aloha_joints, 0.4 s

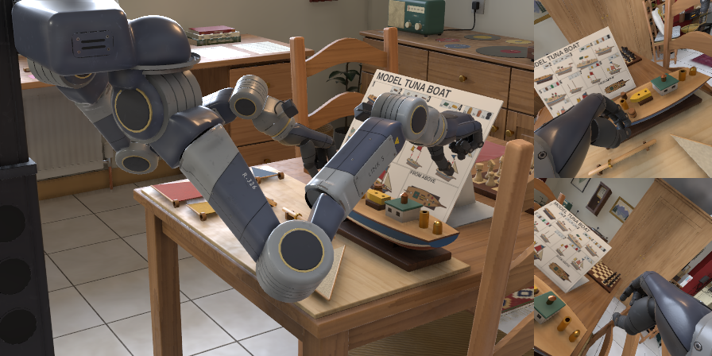R joints 62 53 -61 97 51 -50 1, 615 -276 230, 48 13 -87, 84 22 50, 13, tips 15 27 124, 15 67 125, 6 43 74, -10 41 66, -22 39 60. L joints 23 43 -65 99 18 -75 56, 534 -1 123, 9 -29 -95, -99 3 -11, 0, tips 15 -40 124, 24 -55 125, 6 -54 125, -10 -40 65, -21 -39 58. Torso joints 523. Base. Camera -359 -1230 651, 50 81 -32, 85 -52 -1
[0.402, 0.754, -1.126, 1.735, 0.316, -1.306, 0.969, 0.00, 0.015, -0.040, 0.124, 0.024, -0.055, 0.125, 0.006, -0.054, 0.125, -0.010, -0.040, 0.065, -0.021, -0.039, 0.058, 1.087, 0.927, -1.063, 1.694, 0.895, -0.876, 0.015, 0.14, 0.015, 0.027, 0.124, 0.015, 0.067, 0.125, 0.006, 0.043, 0.074, -0.010, 0.041, 0.066, -0.022, 0.039, 0.060, 0.523, 0.000, 0.000, 0.000]

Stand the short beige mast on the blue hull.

[0.398, 0.743, -1.223, 1.728, 0.170, -1.445, 0.960, 0.18, 0.015, -0.029, 0.124, 0.024, -0.064, 0.125, 0.006, -0.065, 0.125, -0.010, -0.040, 0.066, -0.021, -0.039, 0.059, 1.087, 0.927, -1.063, 1.694, 0.895, -0.876, 0.016, 0.14, 0.015, 0.027, 0.124, 0.015, 0.066, 0.125, 0.006, 0.043, 0.074, -0.010, 0.041, 0.066, -0.021, 0.039, 0.059, 0.523, 0.000, 0.000, 0.000]
